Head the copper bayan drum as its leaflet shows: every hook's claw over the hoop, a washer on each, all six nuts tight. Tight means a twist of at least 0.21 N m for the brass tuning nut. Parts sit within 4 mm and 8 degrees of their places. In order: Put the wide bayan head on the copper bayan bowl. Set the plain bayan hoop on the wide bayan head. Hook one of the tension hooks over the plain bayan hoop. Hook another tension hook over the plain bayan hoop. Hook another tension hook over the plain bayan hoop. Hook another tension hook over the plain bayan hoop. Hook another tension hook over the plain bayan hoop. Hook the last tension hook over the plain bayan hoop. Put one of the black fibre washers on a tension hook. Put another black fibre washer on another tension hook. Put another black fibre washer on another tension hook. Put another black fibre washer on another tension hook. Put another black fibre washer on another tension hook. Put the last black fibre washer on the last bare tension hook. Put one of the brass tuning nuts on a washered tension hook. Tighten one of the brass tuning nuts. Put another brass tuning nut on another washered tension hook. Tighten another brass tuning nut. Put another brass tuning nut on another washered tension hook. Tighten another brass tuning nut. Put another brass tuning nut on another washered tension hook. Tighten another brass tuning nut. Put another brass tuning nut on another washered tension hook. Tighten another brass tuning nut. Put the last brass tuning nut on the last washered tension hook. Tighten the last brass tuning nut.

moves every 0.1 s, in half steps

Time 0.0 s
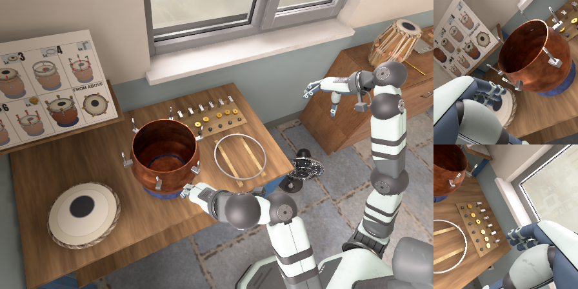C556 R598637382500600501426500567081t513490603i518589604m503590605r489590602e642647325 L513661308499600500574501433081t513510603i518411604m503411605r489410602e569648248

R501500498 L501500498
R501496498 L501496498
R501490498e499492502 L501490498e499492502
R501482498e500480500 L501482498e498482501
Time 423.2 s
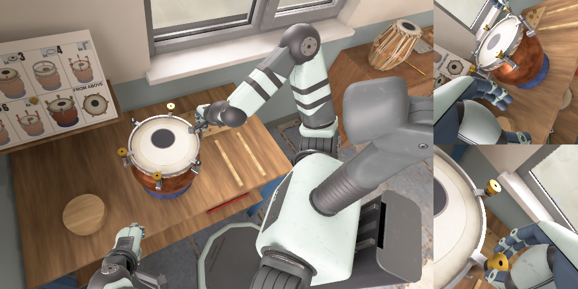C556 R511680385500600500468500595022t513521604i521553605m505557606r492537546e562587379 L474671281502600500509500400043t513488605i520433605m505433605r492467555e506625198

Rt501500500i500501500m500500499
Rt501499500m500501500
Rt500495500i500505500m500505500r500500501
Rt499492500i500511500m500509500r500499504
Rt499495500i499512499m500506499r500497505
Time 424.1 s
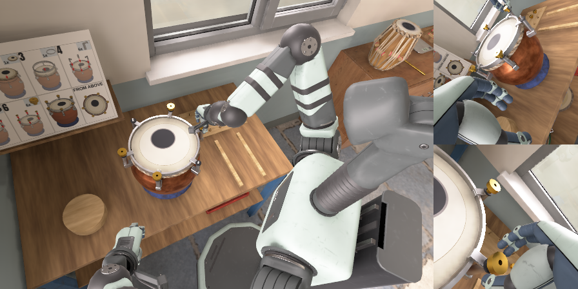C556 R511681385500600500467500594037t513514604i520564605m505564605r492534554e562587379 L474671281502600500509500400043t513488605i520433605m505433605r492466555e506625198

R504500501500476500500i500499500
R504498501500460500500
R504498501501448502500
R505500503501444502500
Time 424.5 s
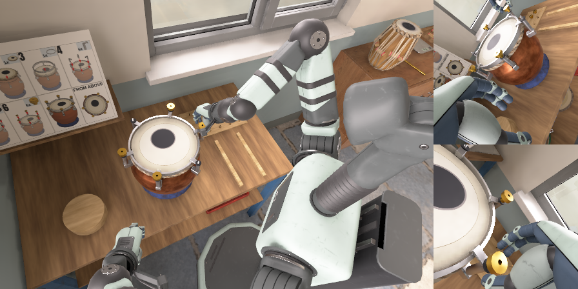C556 R511680385500600500439500579037t513514604i520564605m505564605r492534555e569587386 L474671281502600500509500400043t513488605i520433605m505433605r492466555e506625198

R505500503500446500500
R504498501500450500500
R504498501500456500500
R504500501500466500500
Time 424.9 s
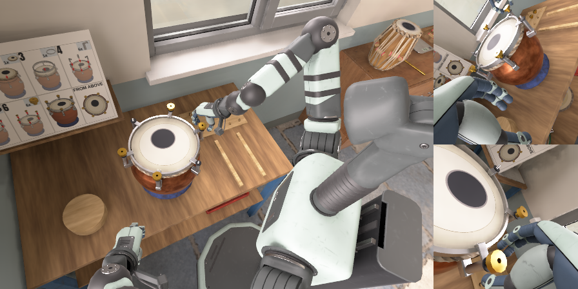C556 R512680385500600500415500553037t513514604i520564605m505564605r492534555e580592397 L474671281502600500509500400043t513488605i520433605m505433605r492466555e506625198

R504500501500474500500
R502498499500484500500
R502498499498492501500
hold
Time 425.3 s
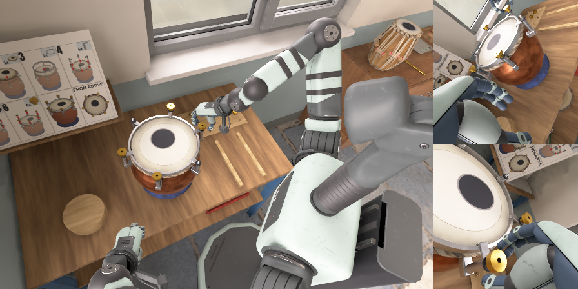C556 R512680385500600500410500544037t513514604i520564605m505564605r492534555e584595402 L474671281502600500509500400043t513488605i520433605m505433605r492466555e506625198

R502498499500500500500
hold
hold
R502500499
R500500500t500509499i499496500m500496499
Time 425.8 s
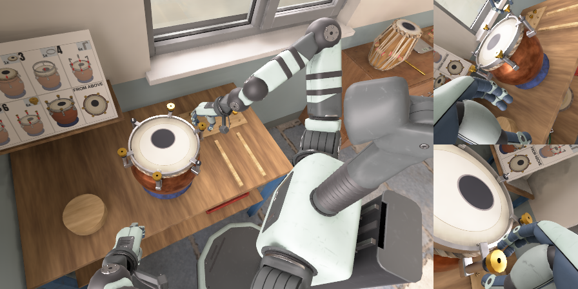C556 R512680385500600500410500544037t513514604i520564605m505564605r492534555e584594402 L474671281502600500509500400043t513488605i520433605m505433605r492466555e506625198

R500500500t499501500i500498500m500498500
Rt499504500i500496500m500495500
Rt500503500i500495500m500496500
Rt500503500m500495500
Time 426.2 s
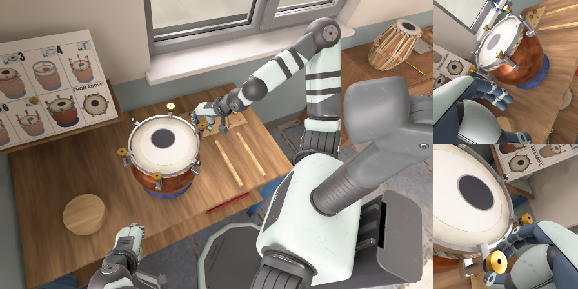C556 R511680385500600500410500544028t512519604i520559605m505559605r492534555e584594401 L474671281502600500509500400043t513488605i520433605m505433605r492466555e506625198

Rt500503500i500495500m500495500
Rt500503500i500497500m500495500
Rt500501500i500501500m500501500
Rt501510498i499494499m500495498r500500499
Rt502522493i498489496m500490495r500500497
Rt503529489i498484495m499485494
Rt503527489
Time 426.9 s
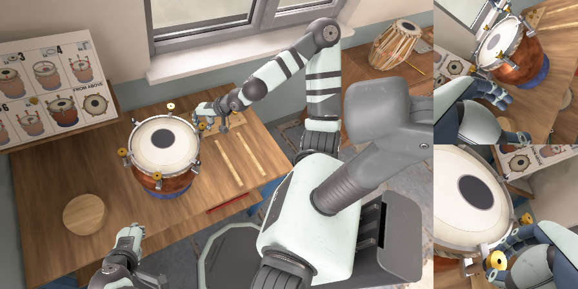C556 R511681385500600500410500544020t513523604i520556605m505555605r492534553e584594401 L474671281502600500509500400043t513488605i520433605m505433605r492466555e506625198

Rt503528488i498484494m499486494r500500498
R502498499500508500500r500500498e489500497
R502498499500520500500i497484494r500500498
R502498501500528500500r500500498
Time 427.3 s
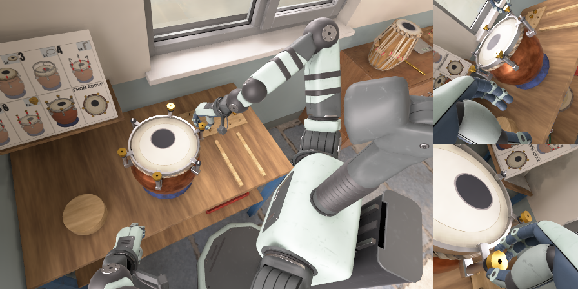C556 R511681385500600500413500550018t512524604i521555605m504554605r492534551e582594400 L474671281502600500509500400043t513488605i520433605m505433605r492466555e506625198

R502498501500530500500
R502498499501530502500r500501498
R502500501501530502500
R502498501500526500500
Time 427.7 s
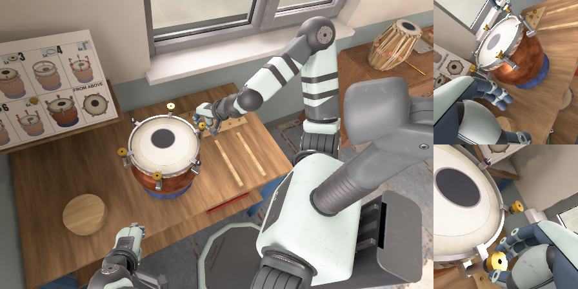C556 R511681385499600500427500568018t508524603i520554605m504554604r492535548e575590393 L474671281502600500509500400043t513488605i520433605m505433605r492466555e506625198

R502498501500522500500t509528489r500501499
R502500501500520500500
R502498501500518500500
R504498501500516500500t511528488r500501499
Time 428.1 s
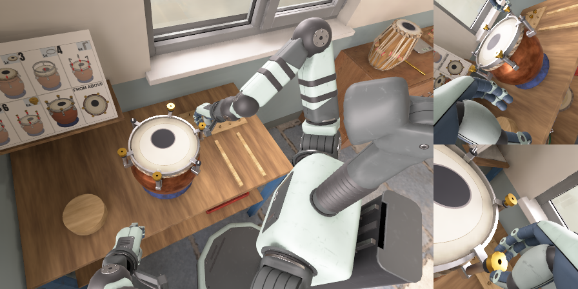C556 R511681385500600500437500578017t507524603i520554605m504554604r492536548e571588388 L474671281502600500509500400043t513488605i520433605m505433605r492466555e506625198

R504500501500516500500
R502500501500514500500
R502498501500510500500t513528488
R502498501500508500500
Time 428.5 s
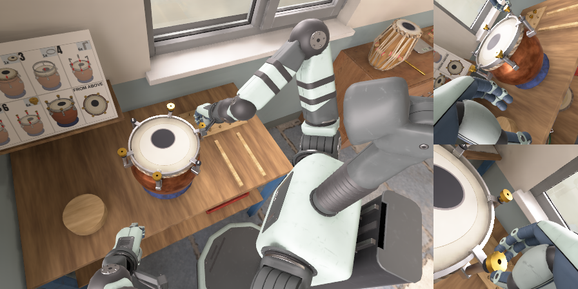C556 R511681385500600500445500583017t506524603i520554605m504554604r492537547e569587385 L474671281502600500509500400043t513488605i520433605m505433605r492466555e506625198

R502500501500506500500
R502498499500506500500t515528488i497485495
R502498499500508500500
R502500499500508500500
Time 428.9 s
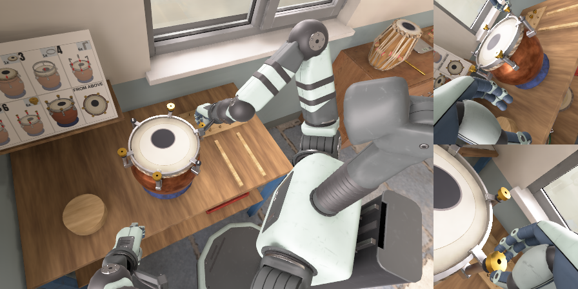C556 R511681385500600500449500586017t507524603i520554605m504554604r492537547e567587384 L474671281502600500509500400043t513488605i520433605m505433605r492466555e506625198

R502500499500506500500t516529487
R502498499500506500500
R502498499500506500500
R499500498500506500500t516529487i497483493m501488495
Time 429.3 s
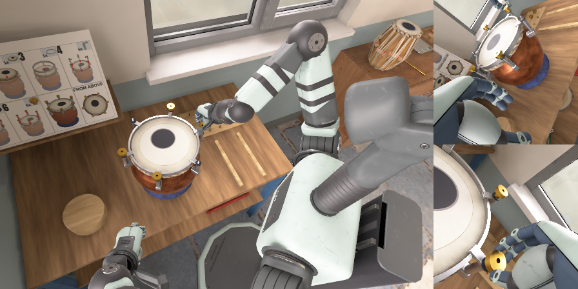C556 R512681386500600500452500588017t508524603i520555605m504553604r492537547e566587383 L474671281502600500509500400043t513488605i520433605m505433605r492466555e506625198

R499500498500508500500
R499498498498510501500
R499500498498514501500
R499500498500514500500t517529487
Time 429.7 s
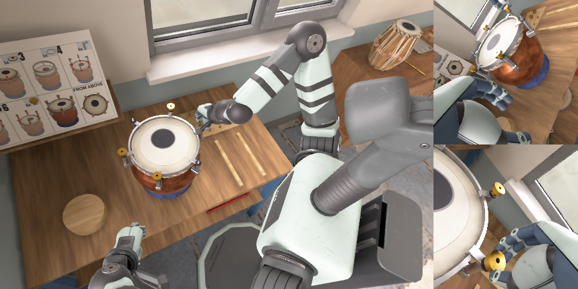C556 R512681386500600500458500591017t508524603i521555605m505552604r492537547e565587381 L474671281502600500509500400043t513488605i520433605m505433605r492466555e506625198

R499498498500510500500
R502500499500498500500
Rt518529486i496482493
hold
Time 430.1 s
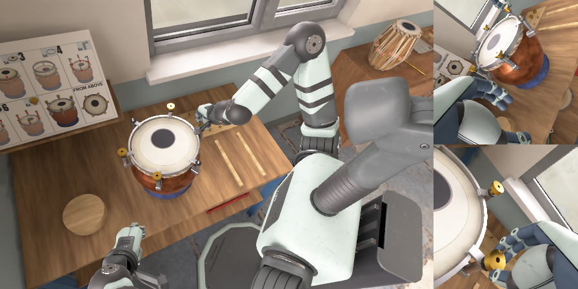C556 R512681386501600501459500591016t510525604i520555605m505550604r492537547e565587381 L474671281502600500509500400043t513488605i520433605m505433605r492466555e506625198

Ri497481493m500492496
R491498496t513528487m500498499
R498500499500500500500
hold
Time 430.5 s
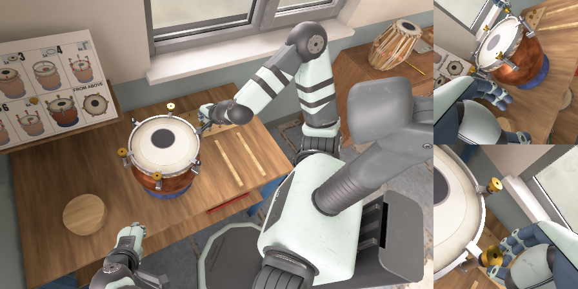C556 R514681386501600501459500591012t515526603i519556605m505545602r492537547e565587381 L474671281502600500509500400043t513488605i520433605m505433605r492466555e506625198

hold
Rt510526487i498479492m500501501
Rt509523490i498481493
Rt504511496i498491497
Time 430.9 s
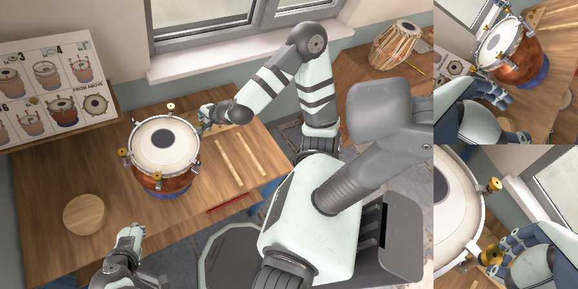C556 R514681386501600501459500591012t515526603i521556605m505546602r492537547e565587381 L474671281502600500509500400043t513488605i520433605m505433605r492466555e506625198

Rt499500500i499500500m500500499
Rt500499500i500501500m500500499
Ri500501500m500501499
Rt502500500i500501500m500501500
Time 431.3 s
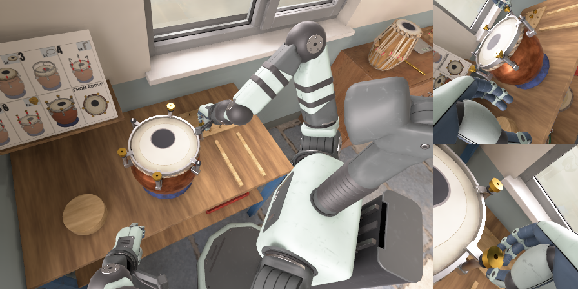C556 R513681386501600501459500591017t513523604i519558605m505547602r492537547e565587381 L474671281502600500509500400043t513488605i520433605m505433605r492466555e506625198

Rt503500500i500502500m500502500
Rt503495500i500505500m500508501r500499501
Rt502491500i500508500m500516502r500499504
Rt501490500i500506500m500518503
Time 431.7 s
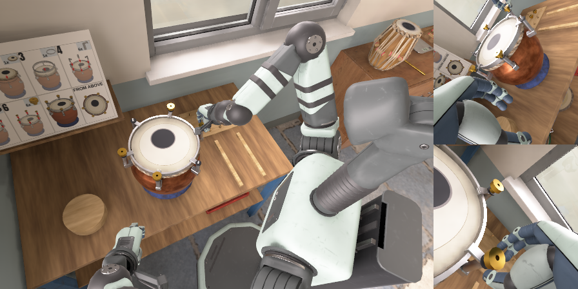C556 R513681386501600501459500591031t515517604i519564606m505558603r492536549e565587381 L474671281502600500509500400043t513488605i520433605m505433605r492466555e506625198

Rt499494500i500502500m500510502r500499504
Rt498499501m500503501r500499504
Rr500499504
R501484502r500499504
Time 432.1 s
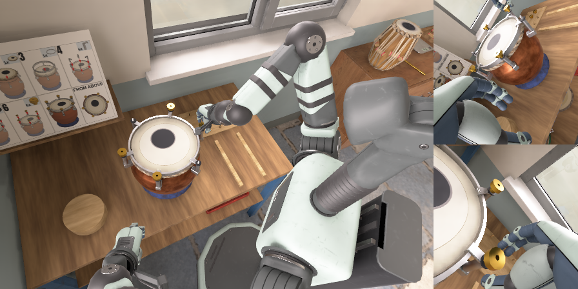C556 R513681386501600501459500591038t513514605i519564606m505564605r492534554e565587381 L474671281502600500509500400043t513488605i520433605m505433605r492466555e506625198

R496464501t499500500
R506454517499500502500
R523454542
R538484569
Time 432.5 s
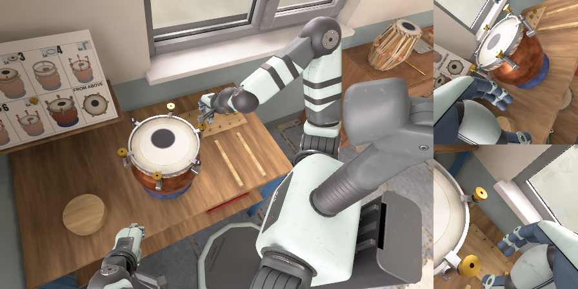C556 R515671392499600500459500591038t512514605i519564606m505564605r492534556e574584383 L474671281502600501509500400043t513488605i520433605m505433605r492466555e506625198

R550524588500498500500
R550558597
R547574593500498500500e534558582
R547582587e538568581
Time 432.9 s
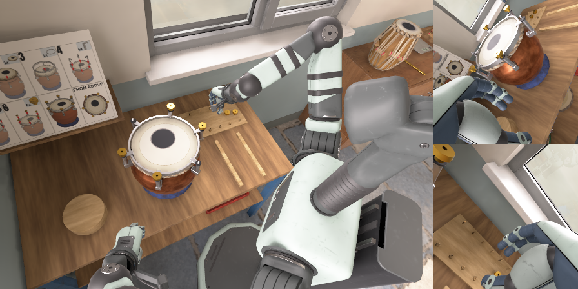C556 R525685412500600499457501590038t512514605i519564606m505564605r492534556e584592399 L474671281502600500509500400043t513488605i520433605m505433605r492466555e506625198

R549584586501498502500
R547584585
R547586585
R545586585500498500500
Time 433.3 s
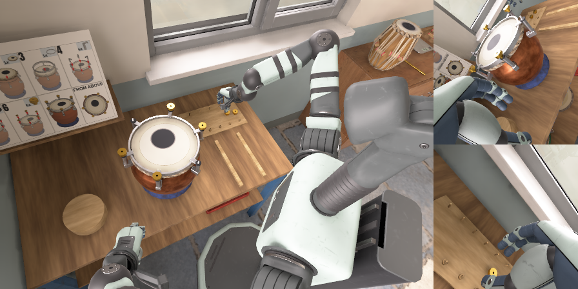C556 R535704431500600499457500590038t512514605i519564606m505564605r492534556e595609414 L474671281502600500509500400043t513488605i520433605m505433605r492466555e506625198

R545584585
R544582584501498502500
R543578578
R538572569502498501500
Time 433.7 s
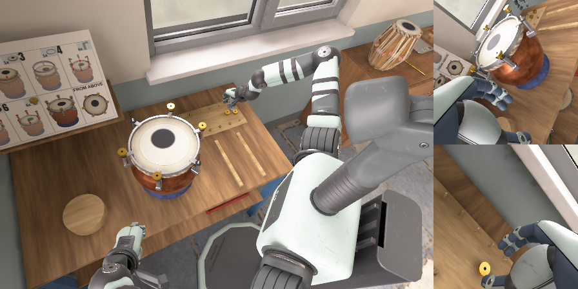C556 R544722449499600499456500590038t512514605i519564606m505564605r492534556e608626420 L474671282502600500509500400043t513488605i520433605m505433605r492466555e506625198

R532566560e519554510
R524560543500498500500
R513556526
R505548511
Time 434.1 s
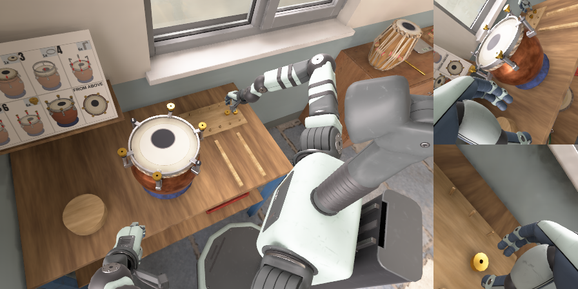C556 R549735457500600499455501589038t512514605i519564606m505564605r492534556e608635422 L474671282502600500509500400043t513488605i520433605m505433605r492466555e506625198

R502538501
R499520498
R499506498
hold
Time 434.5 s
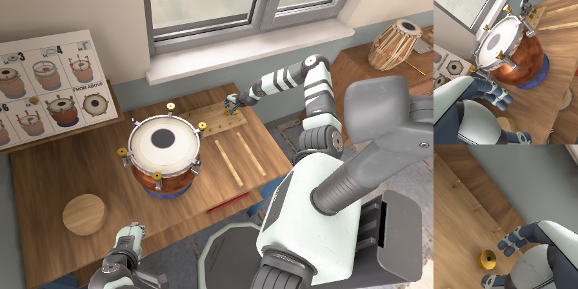C556 R549740457500600500455500589038t512514605i519564606m505564605r492534556e605637423 L474671282502600500509500400043t513488605i520433605m505433605r492466555e506625198

hold
hold
R501498498
R501496498
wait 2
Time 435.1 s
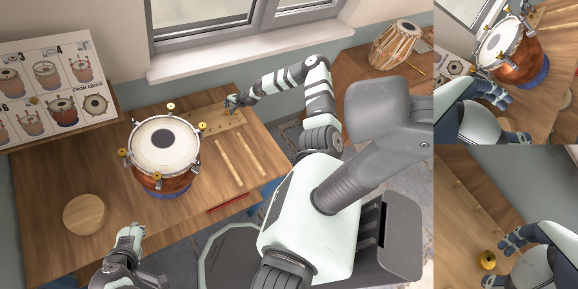C556 R548739457500600500455500589038t512514605i519564606m505564605r492534556e605637423 L474671282502600500509500400043t513488605i520433605m505433605r492466555e506625198

R500500500500506500500
R498502501500512500500
R498504501500514500500
R499506502500516500500
